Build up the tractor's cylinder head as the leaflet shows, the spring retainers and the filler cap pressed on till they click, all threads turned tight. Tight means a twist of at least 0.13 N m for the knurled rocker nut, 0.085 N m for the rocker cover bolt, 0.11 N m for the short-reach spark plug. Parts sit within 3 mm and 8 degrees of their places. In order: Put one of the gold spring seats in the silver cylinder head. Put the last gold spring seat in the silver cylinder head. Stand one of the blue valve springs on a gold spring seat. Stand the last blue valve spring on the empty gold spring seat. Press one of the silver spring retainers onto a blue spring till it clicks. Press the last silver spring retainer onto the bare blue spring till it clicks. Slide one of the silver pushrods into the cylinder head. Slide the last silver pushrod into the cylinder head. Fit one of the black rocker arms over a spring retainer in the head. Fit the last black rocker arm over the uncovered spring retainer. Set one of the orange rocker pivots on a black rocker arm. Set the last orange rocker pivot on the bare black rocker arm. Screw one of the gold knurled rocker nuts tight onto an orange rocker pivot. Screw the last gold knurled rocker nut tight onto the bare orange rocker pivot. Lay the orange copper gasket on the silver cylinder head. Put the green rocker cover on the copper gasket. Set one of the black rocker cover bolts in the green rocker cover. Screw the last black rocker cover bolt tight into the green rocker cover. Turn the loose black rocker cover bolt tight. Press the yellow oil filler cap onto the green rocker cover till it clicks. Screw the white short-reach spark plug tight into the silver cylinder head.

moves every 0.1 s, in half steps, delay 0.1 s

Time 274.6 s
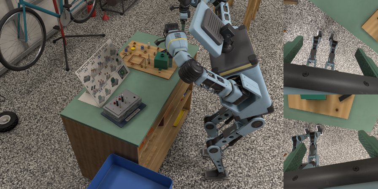C544 R565770692500600500508500600110e633732724 L537765593501600500508500600110e554725520

hold
L500504487500498500500
L497508463500494500500
L496514434500488500500
L494518409500484500500
L494522395500482500500e519514403
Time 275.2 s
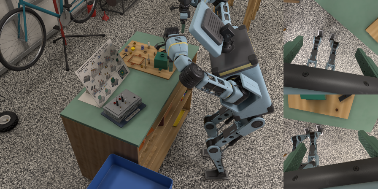C544 R565770692500600500507500600110e633732724 L536767580500600500500500600110e554727507

L495522392500482500500e526516402
L497522393500480500500e530522403
L497524393500480500500e532530407
L498524391498480499500e541530409
L501524390498482499500
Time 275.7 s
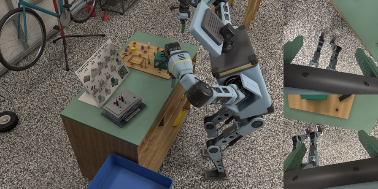C544 R565770692500600500507500600110e633732724 L535773554500600500484500599110e561732486

L501522390500482500500
L503522389500480500500
L504522392498480499500
L504524392498480499500e558540437
L507524391498482499500e563540441
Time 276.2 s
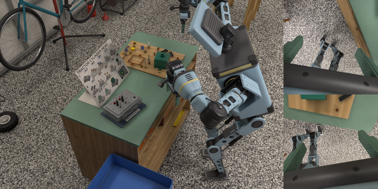C544 R565770692500600500507500600110e633732724 L535779525500600500467500594110e574743464

L509522392500482500500e565542446
L510524390500480500500
L510524390498480499500
L511524391498482499500
L513522391499482502500
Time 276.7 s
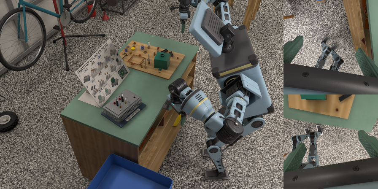C544 R565770692500600500507500600110e633732724 L537786495500600500450500587110e591755450

L515522397499482502500
L515522397498482499500
L511518415498484499500
L508512440498488499500
L504508467
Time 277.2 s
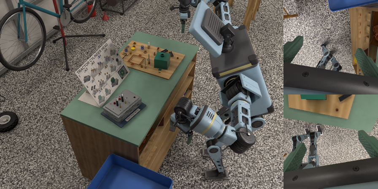C544 R565770692500600500507500600110e633732724 L541791470500600500437500578110e606766444

L501504487
hold
hold
hold
R500492500e504490497 L499484502500500504500
R502478501e511468492 L495448502501500512500e503480499
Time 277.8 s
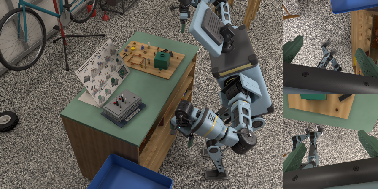C544 R565770692500600500507500600110e633732724 L541792467500600500436500577110e607767443

R503466499499500502500e514450489 L491420500500500518500e504466502
R500470500e511448490 L491418500502500519500e502464501
R497486501e503464493 L492442503502500514500e495488502
R497500501501500498500 L504536502500500487500e490512502
L512582499497500472500e490524502
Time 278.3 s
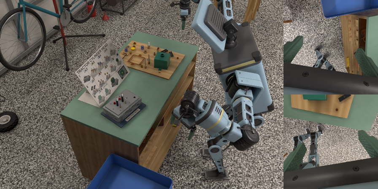C544 R565763692500600500507500600110e635721722 L540776467487599501437491577110e608761443

Re500500500 L512568499498500477500e493518501
Le499504502
hold
hold
L500500500
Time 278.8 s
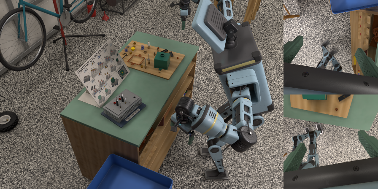C544 R565764692500600500507500600110e635721722 L541786467500600499436500577110e607764444

B502499504
B509497516
B518495532
L495500502501500498500 B526492547
L493502501 B532490558
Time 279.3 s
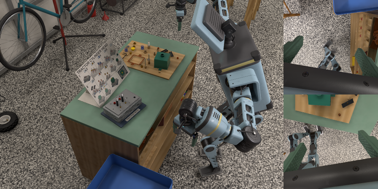C544 R554763689500600500501500600110e625721722 L545786463499600499431500573110e610764443

B537489567
B539489571
R499500497 B539489572
B537490567
B532491558
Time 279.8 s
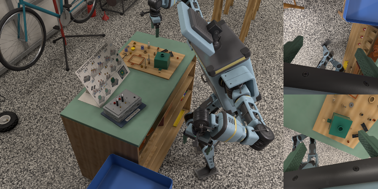C544 R510764669500600500476500597110e573721720 L559786448500600500415500553110e627764446

B526493547
B518495533
B509497517
hold
hold
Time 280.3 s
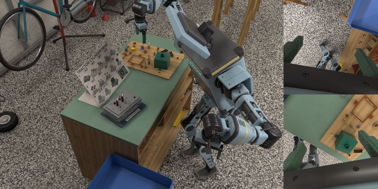C544 R491764654500600500463500593110e541721711 L567786441500600500409500542110e637764449

hold
hold
hold
hold
hold
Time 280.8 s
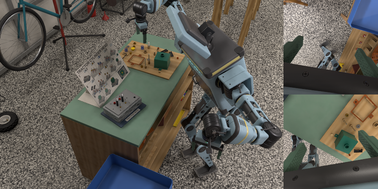C544 R491764655500600500464500593110e542721712 L567786442500600500409500542110e636764449

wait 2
R498502504
R497502512500502500500
R496502518499504502500e509506509
R495504524499506502500e515506511
R495508531499506502500e517512515
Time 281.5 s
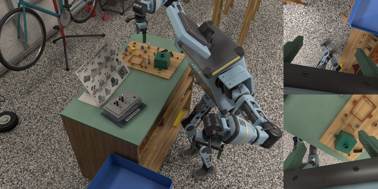C544 R491764657500600500465500594110e543722713 L567786442500600500409500542110e636764449

R492510536499506502500e518518517
R491512542498506504500e519520520
R491516547500508504500e521522521
R493520548499508502500e521526521
R495526548497508501500e518532522
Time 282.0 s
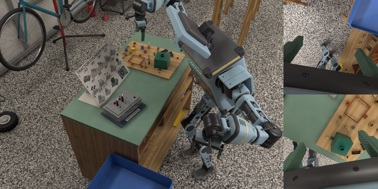C544 R489767667497600499471500596110e548727717 L567786442500600500409500542110e636764449

R492528549499508502500
R493532548499506502500
R495538544498504499500e513540519
R494540541498504499500e509544518
R494542537498502499500e506544516
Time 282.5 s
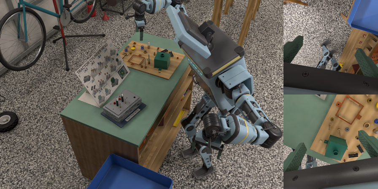C544 R487775679496600497477502597110e552736723 L567786442500600500409500542110e637764449

R495544531e502546514
R493546525499500497500e499544513
R491548520499498497500e494542508
R489546515501496498500e492542507
R491544509501494498500e489540504
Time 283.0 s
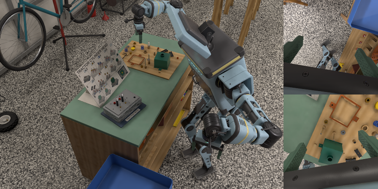C544 R485787687497600495477504597110e553748727 L567786442500600500409500542110e637764449

R491540505501494498500e488532501
R490538502503494499500e487530500
R487534499503492499500e483526499
R488532497503492499500e483526499
R490528498503492499500e484522497
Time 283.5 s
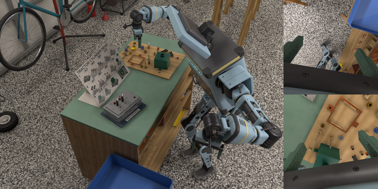C544 R482798688499600496471503596110e549757727 L567786442500600500409500542110e636764449

R490520498504494500500e486518498
R493520497504494500500e486512496
R493514497503494499500e490506498
R495514497503496499500e490508498
R495508497502498501500e492508498
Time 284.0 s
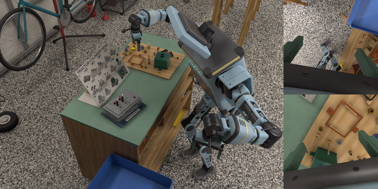C544 R480804688500600499465501594110e546761727 L567786442500600500409500542110e636764449

hold
R498500499500498500500
R500502500
hold
hold
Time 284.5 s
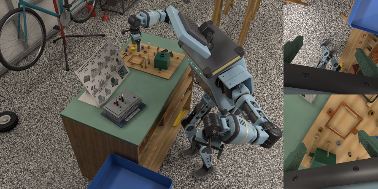C544 R479805687500600500463500593110e545762726 L567786442500600500409500542110e636764449

R499498502500500500460
R499492506500498500460
R499488517500494500460
R498500537500484500460
R496518556500476500460
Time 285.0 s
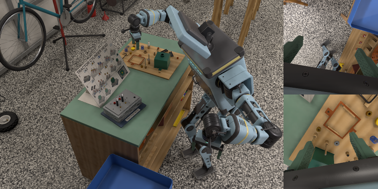C544 R479804690500600500460500592069e545762727 L567786441500600500409500542110e636764449

R496532571500470500468
R494538583500466500500
R492540587500464500500
R494540588502464501500
R495540586501464503500e512504503
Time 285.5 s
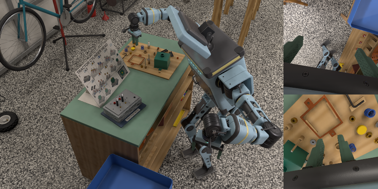C544 R477814713500600500433500574030e553761729 L567786442500600500409500542110e637764449

R495540586500464500500
R493540585500462500500
R493538585502464501500
R493540585502464501500
R493538585501462503500
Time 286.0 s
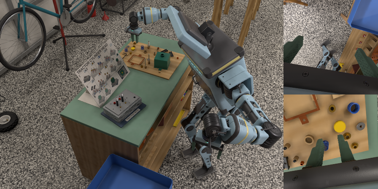C544 R476824736501600500412501548030e552762729 L567786442500600500409500542110e636764449

R493538585501462503500
R494538583500464500500
R494536574500468500500
R495532562502474501500
R497530540502482501500
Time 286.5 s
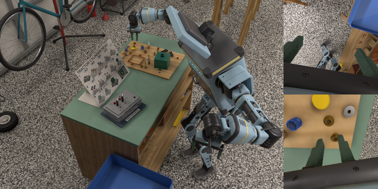C544 R475833755500600499402500521030e546764727 L567786442500600500409500542110e636764449

R498528519
R497516505
R499506502
hold
hold
hold
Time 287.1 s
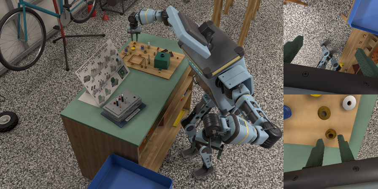C544 R474838759500600500401500516030e541765725 L567786442500600500409500542110e636764449

R498512495
R495524491
R496530494500498500500
R498526499
R502516501
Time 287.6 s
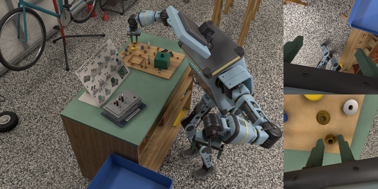C544 R474844758500600500401500515030e540766725 L567786442500600500409500542110e636764449

hold
hold
R500500500500500500479
hold
hold
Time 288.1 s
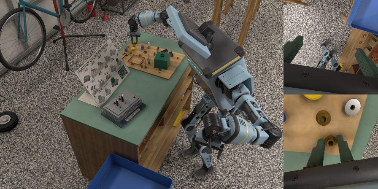C544 R474844758500600500401500515020e540766725 L567786442500600500409500542110e636764449

hold
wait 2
R500478496
R499454488
R496442465500496500500
R494446438500490500500
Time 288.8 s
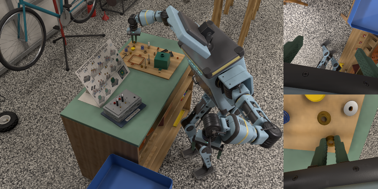C544 R474838756500600500401500515016e543764726 L567786442500600500409500542110e636764449

R493456415500488500500e528494511
R491468401500486500500e521502508
R490474394498484499500
R490474394498484499500
R491474392498484499500
